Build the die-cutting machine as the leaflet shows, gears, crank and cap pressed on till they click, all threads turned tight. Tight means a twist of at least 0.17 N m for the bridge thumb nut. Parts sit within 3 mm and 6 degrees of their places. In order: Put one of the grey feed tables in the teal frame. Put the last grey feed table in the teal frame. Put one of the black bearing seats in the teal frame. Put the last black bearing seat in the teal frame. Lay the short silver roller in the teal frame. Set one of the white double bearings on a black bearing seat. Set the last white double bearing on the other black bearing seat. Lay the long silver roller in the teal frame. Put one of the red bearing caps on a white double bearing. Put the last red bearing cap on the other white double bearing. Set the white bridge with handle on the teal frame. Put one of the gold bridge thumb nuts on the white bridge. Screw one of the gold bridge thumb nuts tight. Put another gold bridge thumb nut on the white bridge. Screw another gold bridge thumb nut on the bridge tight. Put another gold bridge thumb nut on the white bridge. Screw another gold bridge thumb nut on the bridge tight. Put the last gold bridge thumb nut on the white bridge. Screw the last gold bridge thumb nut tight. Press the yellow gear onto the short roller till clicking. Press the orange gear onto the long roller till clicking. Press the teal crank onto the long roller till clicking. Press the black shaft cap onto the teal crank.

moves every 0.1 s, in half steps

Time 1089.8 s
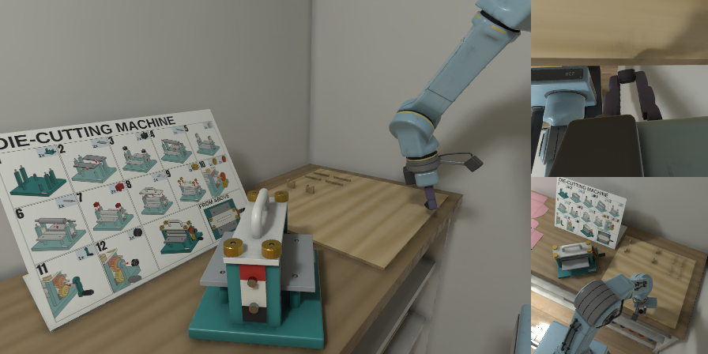C519 R591574409530595493535496593021e604467364

R418476489468458516500
R409484487463452517500
R407488487462450522500
R405488485465450524500
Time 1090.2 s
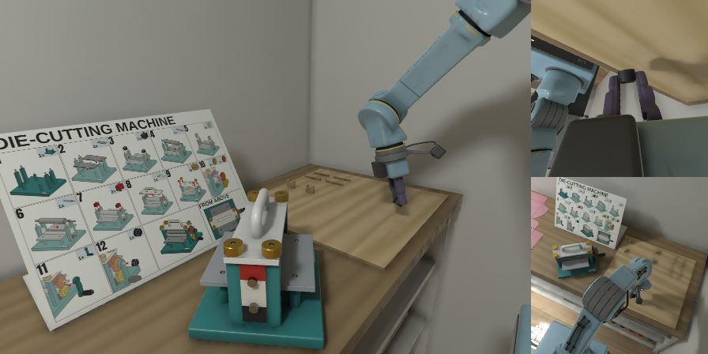C519 R571570406522595477499524597021e602470369

R407488487468452527500
R404488487468452530500
R407488487469452531500
R407488487471454533500e489540554
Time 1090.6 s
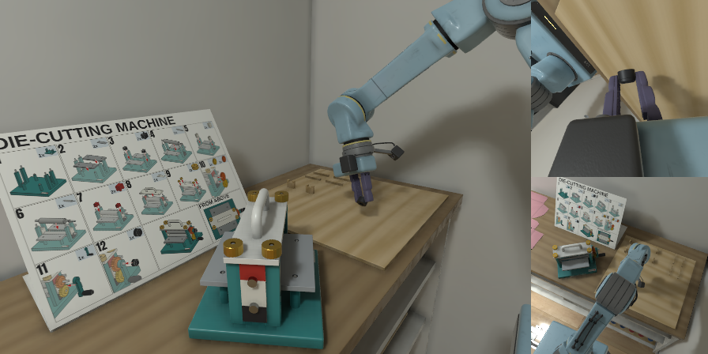C519 R550567403513591461457541580021e598476378

R407488487472456537500e488544555
R408488488473456538500
R407488487475456540500
R404488487476456544500
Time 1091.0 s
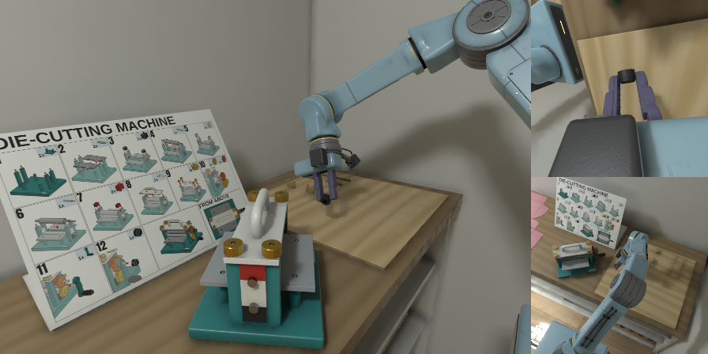C519 R530564400503584446422536551021e594486390

R405488488478458545500
R407488487481462545500
R409490484481464545500
R419492479483468543500
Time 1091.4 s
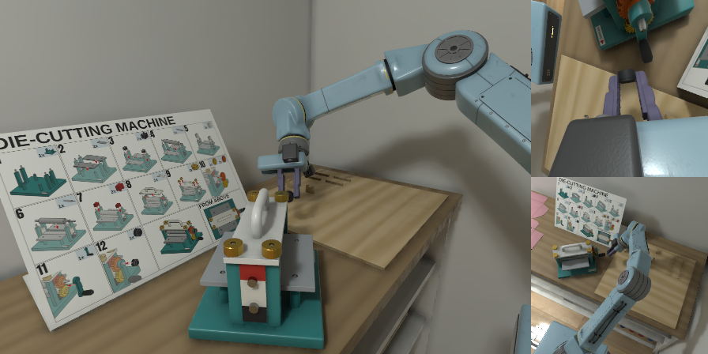C519 R510561396494574433403511521021e586499399

R442502474489478528500
R464508471494486517500
R483508480497494509500
hold
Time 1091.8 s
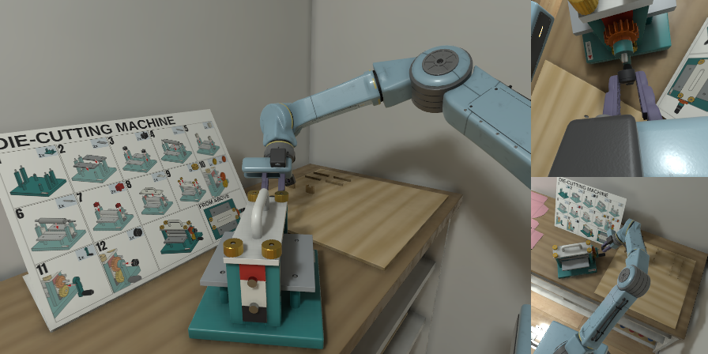C519 R503562391492570429401500512021e582505401

hold
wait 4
R500500497
R499500493
R499500490497502500500
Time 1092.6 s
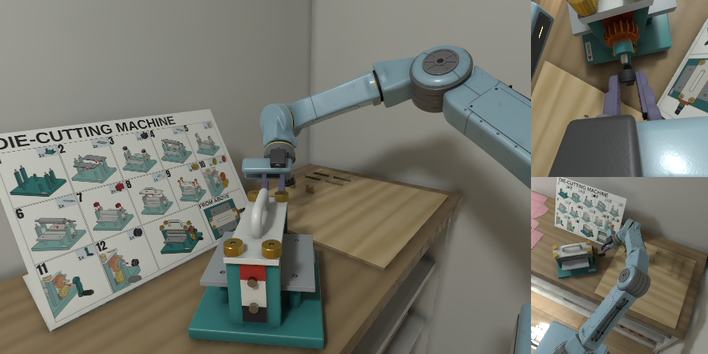C519 R503562391492571430401500512021e582505401

R499500490
R500500492
hold
R499500496
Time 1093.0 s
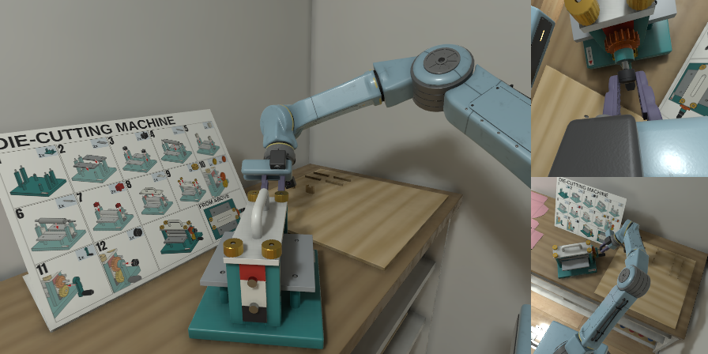C519 R503562389491570429401501513021e582504401

R500500494
R499500493
R499500493
R499500490
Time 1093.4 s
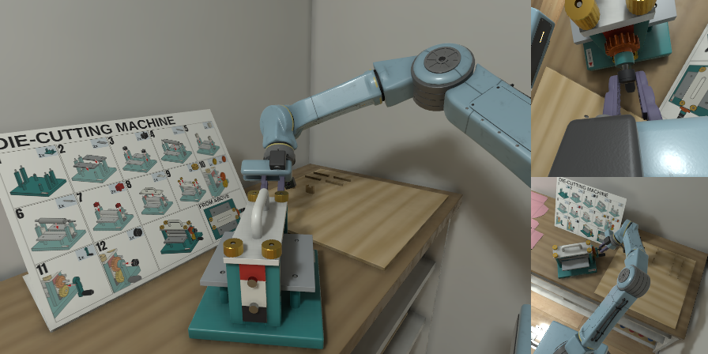C519 R503562388491570429401500513021e582504400

R500500492
R499500493
R499500493
R500500492
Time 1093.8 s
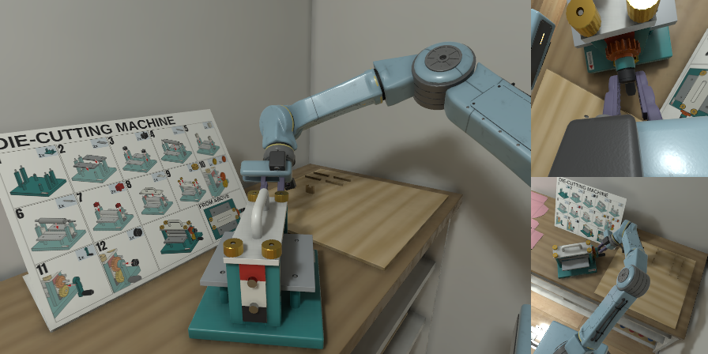C519 R503562386491570429401500513021e582503400

R499500490
R499500490
R500500489
R498500487
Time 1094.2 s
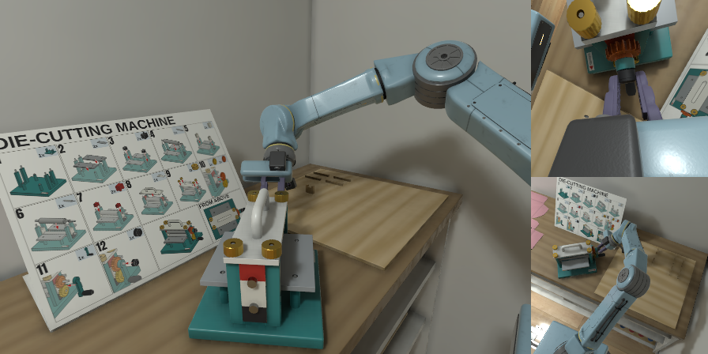C519 R503562386491570429401500513021e582503400

hold
R500500500500500500500
R499500499
hold
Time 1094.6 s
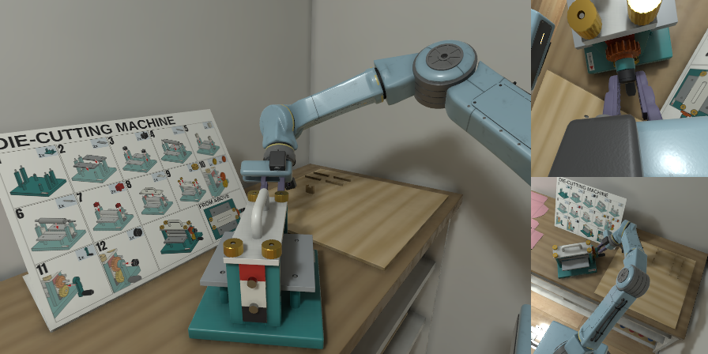C519 R503562386491570429401500513021e582503400

hold
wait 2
R500500500499498501500
R500500503
hold
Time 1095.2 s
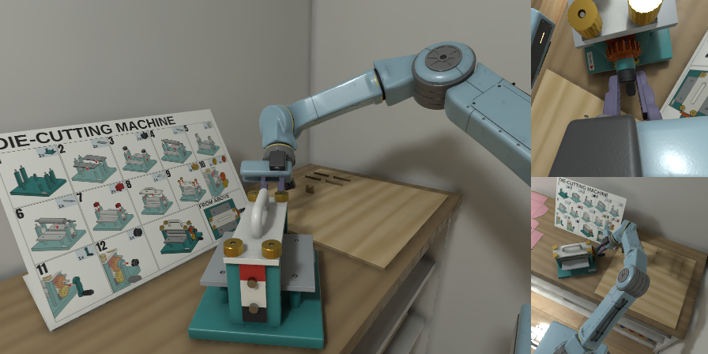C519 R503562386491570429401500512021e582503400

R500500506
hold
hold
hold
R500500503500502500510
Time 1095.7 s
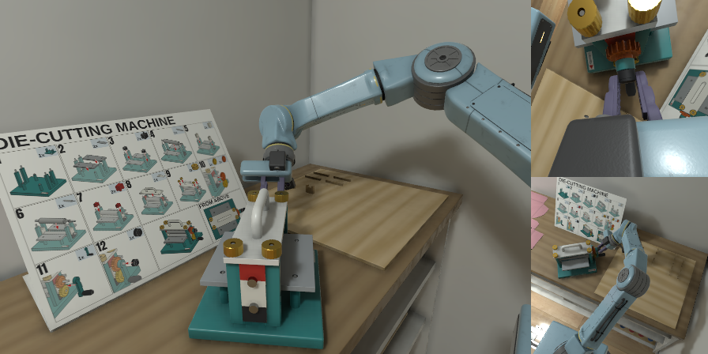C519 R503562386492570429401500512021e582504400

R500500503500502500507
R500500503
hold
hold
hold
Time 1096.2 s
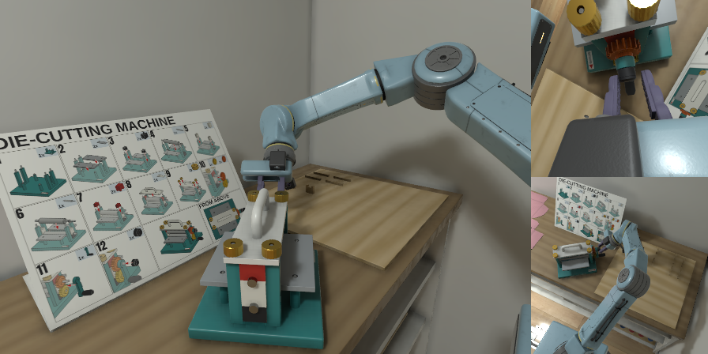C519 R503562387491570429401500513028e582504400

R503494511
R506486525
R507468538
R507450544
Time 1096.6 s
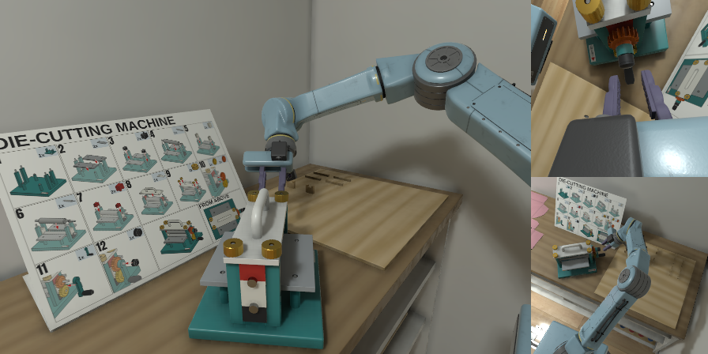C519 R504557393491570429401500513028e583504401

R509440548
R506440548
R503452540
R503464528
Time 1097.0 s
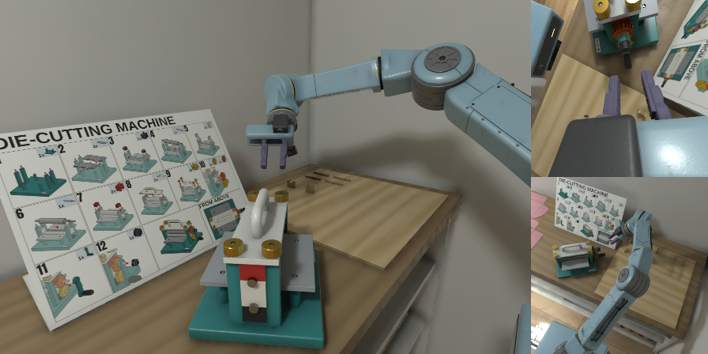C519 R505545402491570429401500513028e582504400

R503480514
hold
hold
hold
